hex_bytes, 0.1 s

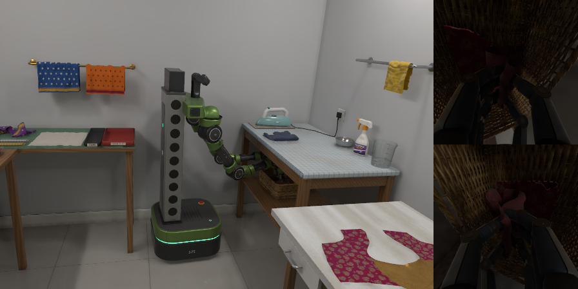R 598 998 2400, 32 91 28, -88 39 -27, 0, tips 0 -7 145, 12 7 146, -12 9 147. L 581 999 2461, 42 91 -5, 87 -38 30, 0, tips 0 7 145, 12 -8 146, -12 -8 147. Base. Camera 1478, 2 30 96, 100 -6 0

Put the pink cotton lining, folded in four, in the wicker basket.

80684381F7AF7FF80EFFF8008008008008008008008008008087B981C8508057F2FFF800800800800800800800800800800800800
